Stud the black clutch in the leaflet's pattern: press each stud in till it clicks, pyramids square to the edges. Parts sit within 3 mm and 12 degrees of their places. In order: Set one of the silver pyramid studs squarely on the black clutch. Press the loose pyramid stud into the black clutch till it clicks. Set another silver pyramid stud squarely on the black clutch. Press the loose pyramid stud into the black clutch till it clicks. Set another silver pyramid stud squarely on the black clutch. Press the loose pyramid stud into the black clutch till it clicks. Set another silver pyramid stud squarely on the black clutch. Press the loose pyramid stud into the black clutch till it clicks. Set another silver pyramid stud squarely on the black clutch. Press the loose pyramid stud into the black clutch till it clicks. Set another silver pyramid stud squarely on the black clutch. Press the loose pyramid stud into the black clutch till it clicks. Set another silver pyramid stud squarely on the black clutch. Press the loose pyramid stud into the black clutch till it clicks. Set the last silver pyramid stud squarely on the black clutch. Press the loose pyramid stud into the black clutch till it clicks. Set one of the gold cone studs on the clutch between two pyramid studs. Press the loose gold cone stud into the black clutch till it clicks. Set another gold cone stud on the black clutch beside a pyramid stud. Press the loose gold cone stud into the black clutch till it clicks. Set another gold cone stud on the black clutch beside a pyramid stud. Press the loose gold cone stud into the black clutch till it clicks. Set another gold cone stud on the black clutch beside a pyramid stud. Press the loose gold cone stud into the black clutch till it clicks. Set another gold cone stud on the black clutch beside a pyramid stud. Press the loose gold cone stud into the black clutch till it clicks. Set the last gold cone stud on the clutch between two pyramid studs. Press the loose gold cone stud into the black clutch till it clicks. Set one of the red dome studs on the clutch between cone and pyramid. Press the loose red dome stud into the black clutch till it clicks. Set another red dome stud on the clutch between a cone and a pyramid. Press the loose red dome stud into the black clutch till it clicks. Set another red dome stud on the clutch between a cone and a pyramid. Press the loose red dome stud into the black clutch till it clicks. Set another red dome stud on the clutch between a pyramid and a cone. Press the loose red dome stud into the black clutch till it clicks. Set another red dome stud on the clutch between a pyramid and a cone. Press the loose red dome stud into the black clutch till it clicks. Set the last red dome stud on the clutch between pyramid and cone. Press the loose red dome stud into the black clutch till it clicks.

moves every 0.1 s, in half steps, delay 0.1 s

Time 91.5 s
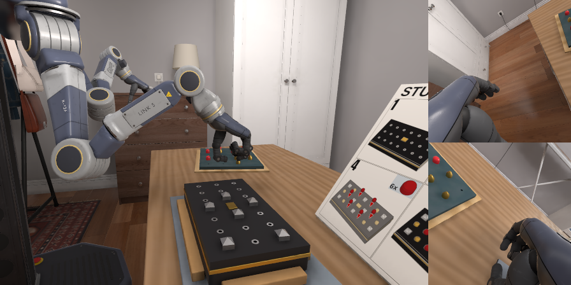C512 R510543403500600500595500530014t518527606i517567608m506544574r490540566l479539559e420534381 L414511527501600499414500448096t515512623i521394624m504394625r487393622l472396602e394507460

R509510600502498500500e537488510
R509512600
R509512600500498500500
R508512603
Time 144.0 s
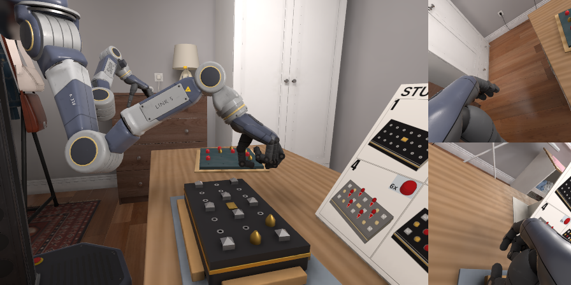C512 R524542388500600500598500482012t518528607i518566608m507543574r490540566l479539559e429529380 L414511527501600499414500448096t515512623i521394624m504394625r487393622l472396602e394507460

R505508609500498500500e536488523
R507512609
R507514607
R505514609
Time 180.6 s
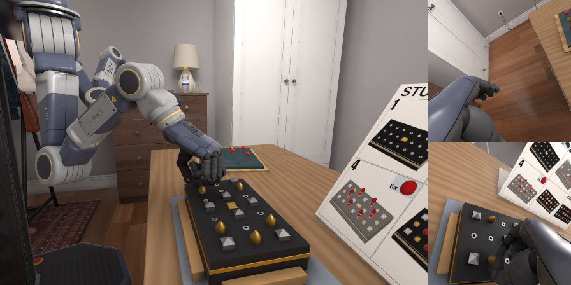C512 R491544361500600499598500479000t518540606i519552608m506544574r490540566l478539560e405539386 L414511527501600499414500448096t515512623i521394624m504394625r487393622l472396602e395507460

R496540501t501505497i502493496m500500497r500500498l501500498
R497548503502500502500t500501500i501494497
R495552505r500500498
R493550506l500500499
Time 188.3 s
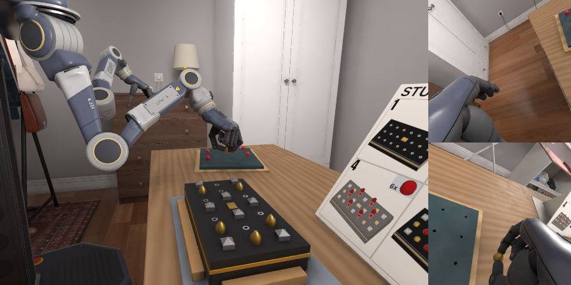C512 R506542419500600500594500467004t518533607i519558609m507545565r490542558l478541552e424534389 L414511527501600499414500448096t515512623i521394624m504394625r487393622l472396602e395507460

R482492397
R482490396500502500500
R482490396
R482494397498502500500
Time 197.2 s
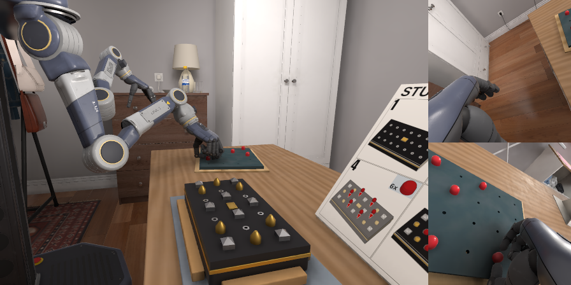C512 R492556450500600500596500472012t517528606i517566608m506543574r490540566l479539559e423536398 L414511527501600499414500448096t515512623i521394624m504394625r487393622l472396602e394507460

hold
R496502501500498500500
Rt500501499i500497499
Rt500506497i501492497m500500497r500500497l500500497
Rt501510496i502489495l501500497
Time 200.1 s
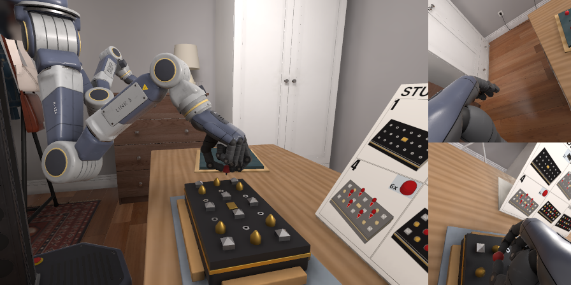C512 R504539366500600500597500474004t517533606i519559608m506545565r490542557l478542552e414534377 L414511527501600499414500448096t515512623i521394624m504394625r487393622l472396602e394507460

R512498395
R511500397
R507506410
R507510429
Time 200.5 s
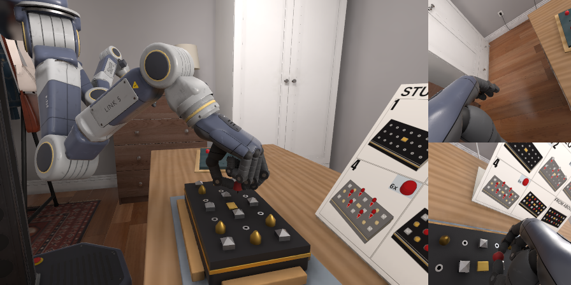C512 R507539342500600500597500475004t517533606i519559608m506545565r490542557l478542552e418529368 L414511527501600499414500448096t515512623i521394624m504394625r487393622l472396602e395507460

R504510450
R500510471
R497506488t500503499
Rt500502499i500497499m500499501r500500501l501499501
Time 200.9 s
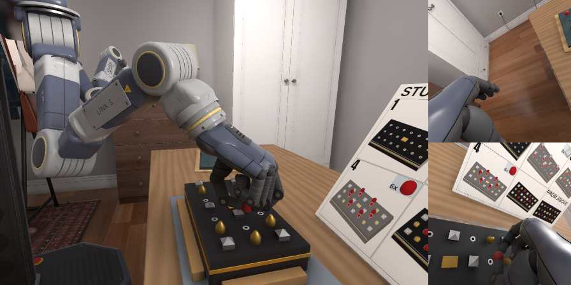C512 R509542329500600500597500475004t517533606i519559608m506545565r490542557l478542552e419526364 L414511527501600499414500448096t515512623i521394624m504394625r487393622l472396602e395507460

Rm500499502r500499502
Rl501499502
Rm500500502
hold
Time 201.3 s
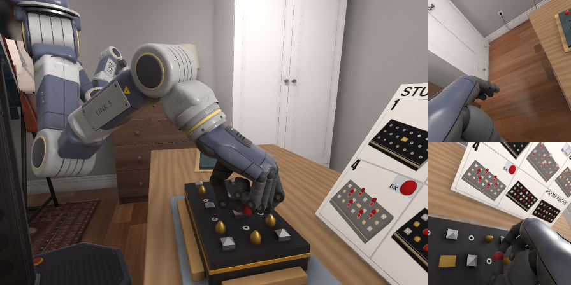C512 R509542329500600500597500475003t517533606i518559608m506544567r490541559l479540554e419526364 L414511527501600499414500448096t515512623i521394624m504394625r487393622l472396602e395507460

R498506500e510488490
R498516500500498500500
R496520499
R496518501
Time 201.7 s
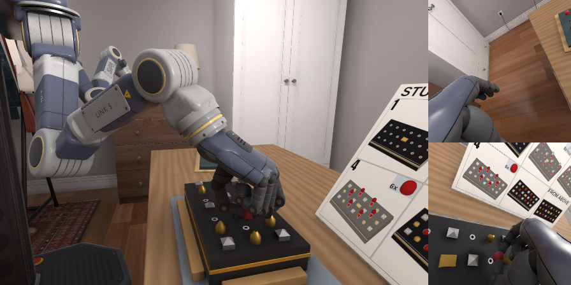C512 R509545329500600500597500476003t517533606i518559608m506544567r490541560l479540554e418526364 L414511527501600499414500448096t515512623i521394624m504394625r487393622l472396602e394507460

R496512501
R496510501
R496510501
R496510501
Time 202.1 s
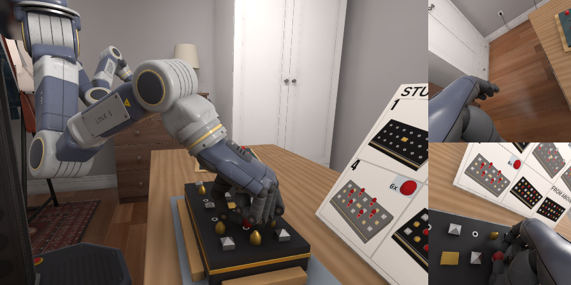C512 R509547329500600500597500476003t517533606i518559608m506544567r490541560l479540554e417527365 L414511527501600499414500448096t515512623i521394624m504394625r487393622l472396602e394507460

R497508503
hold
R498502500
hold
Rt501503499i501497498
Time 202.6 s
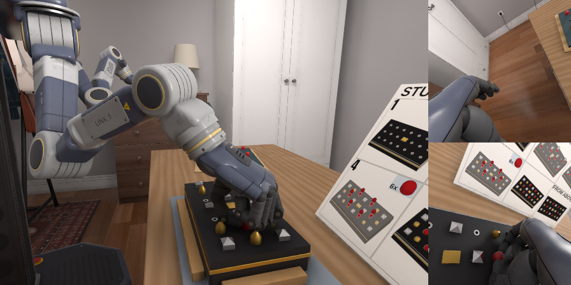C512 R509548329500600500597500476003t517533606i518559608m507544567r490541560l479540554e417527365 L414511527501600499414500448096t515512623i521394624m504394625r487393622l472396602e394507460

Rt500501499i500498499
Rt499500500i500500501
Rt500498500i500502500
Rt500497501i500503500
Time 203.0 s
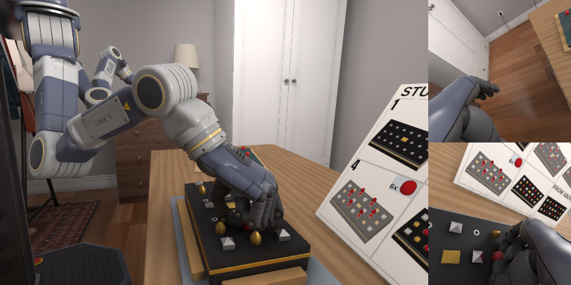C512 R509548329500600500597500476004t517533606i518559608m506544567r490541560l479540554e417527365 L414511527501600499414500448096t515512623i521394624m504394625r487393622l472396602e394507460

Rt500496500i499504500
hold
Rt500498500
Rt500498500
R497490503
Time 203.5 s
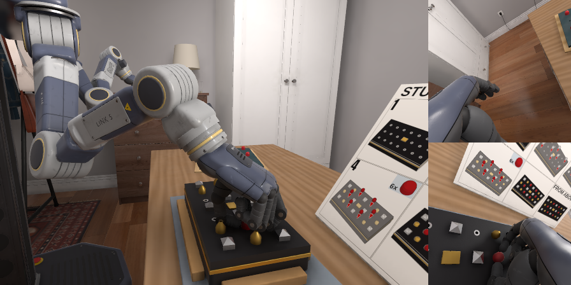C512 R509548329500600500597500476010t518529606i518563608m506544567r490541560l479540554e417527365 L414511527501600499414500448096t515512623i521394624m504394625r487393622l472396602e394507460

R497476503
R497472503t500501500i500501500m500500502r500500502l500500502
Rt500502500m500499504r500498503
Rm500499505r500498503l500500503
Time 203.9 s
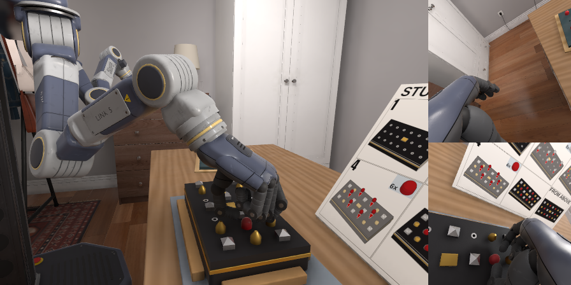C512 R509544329500600500597500476011t518528606i518564608m506544569r490541561l479540555e418526364 L414511527501600499414500448096t515512623i521394624m504394625r487393622l472396602e394507460

R496500501m500500504r500499503
Rm500500503r500501503l500500502
Rt500505500i501495500r500501503l501499502
Rr500500502
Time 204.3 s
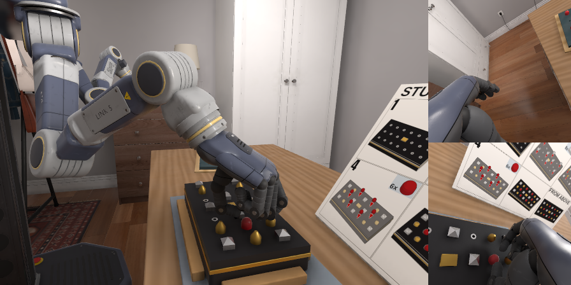C512 R509544329500600500597500476009t518529606i518564608m507543573r490540564l478540558e418526364 L414511527501600499414500448096t515512623i521394624m504394625r487393622l472396602e394507460

Ri501495500
Rt500502500i500495500
Ri500495500
Rt500502500i500495500
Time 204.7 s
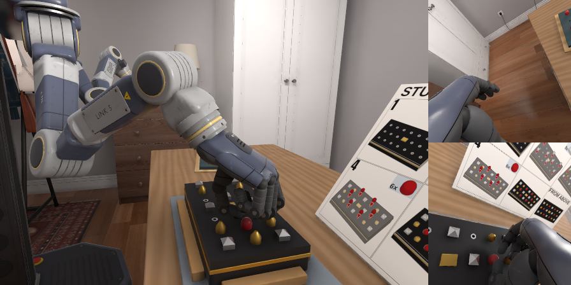C512 R509544329500600500597500476002t518534606i519558608m507543574r490540566l479539559e418526364 L414511527501600499414500448096t515512623i521394624m504394625r487393622l472396602e394507460

Rt500503500i501495500
Rt500503500i501496500
Rt500503500
Rt500503500
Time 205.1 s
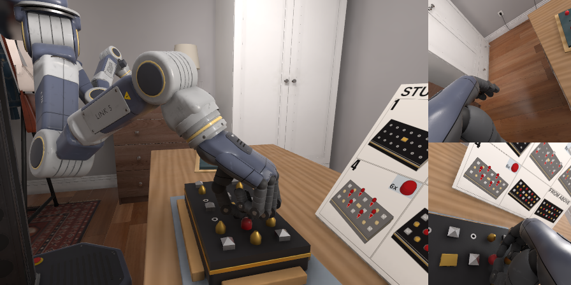C512 R509544329500600500597500476000t518538607i520552608m507543574r490540566l479539559e418526364 L414511527501600499414500448096t515512623i521394624m504394625r487393622l472396602e394507460

R496504501t500504500
R496510501t500505499i500499499
R498520500t500502498i500497498
R496534501t501506496i501493496m500500498r500500498l500500499
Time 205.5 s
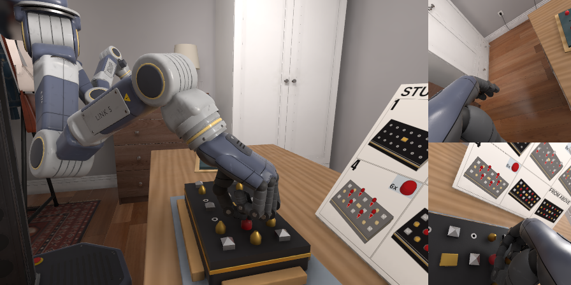C512 R509545329501600500597499476000t517540606i520552608m507543574r490540566l479539559e418527365 L414511527501600499414500448096t515512623i521394624m504394625r487393622l472396602e394507460

R496544501t502514491i503485491m500500497r500500497l500500497
R494552501t504523485i505479485m500500497
R494554501t504524485i505479485m500500497r500500497
Rm500500497r500500497l501501498
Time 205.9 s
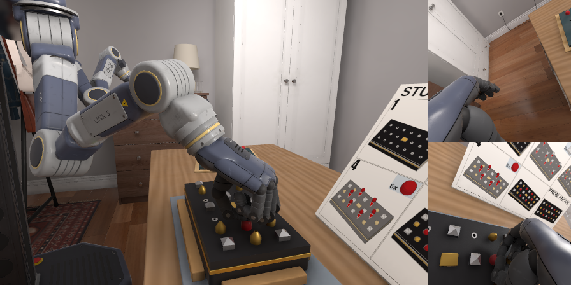C512 R509546329503600499597497476000t518540603i520551605m507543571r490540563l479539557e417527366 L413511527501600499414501448096t515512623i521394624m504394625r487393622l472396602e394507459

Rm500500497l501501498
Rm500500497r500500497l501501498
Rt500500503i499500503m499500506r500500505l500499505
R497536503t500490503i498514503r500501505l500499505
R496508501t500489504i498515503
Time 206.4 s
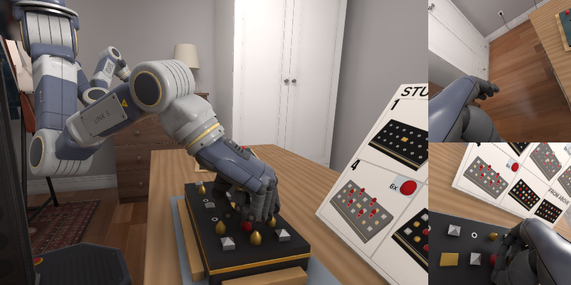C512 R509546329503600499597497476000t518539603i520550604m507543569r490540561l479540555e418527366 L413511527501600499414501448096t515512623i521394624m504394625r487393622l472396602e394507459

R497488505t500488505i498515504m500501502r500500502
R497474513t500488506
R498474537
R502484567t500499500
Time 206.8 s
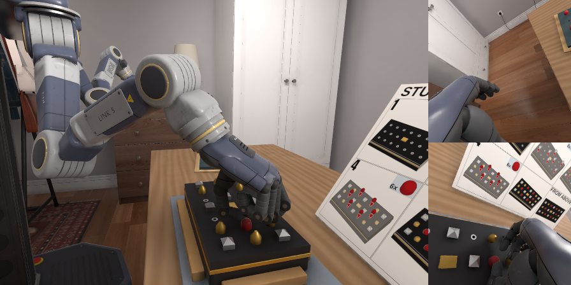C512 R510543330500600500597500475013t518527607i518566608m506544575r490540566l479539560e419527365 L414511526501600499414500449096t515512623i521394624m504394625r487393622l472396602e395507460

R509496588500502500500t500502499e512506518
R513502597
R512502602
R512500606
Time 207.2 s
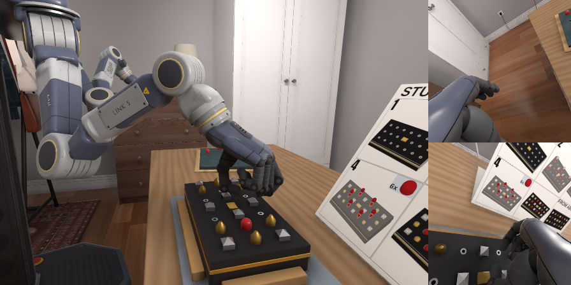C512 R512542350500600500597500475013t518527607i518566608m506544575r490540566l479539560e419530372 L414511527501600499414500448096t515512623i521394624m504394625r487393622l472396602e395507460

R512500604
R512500604
R512500604
R510500604
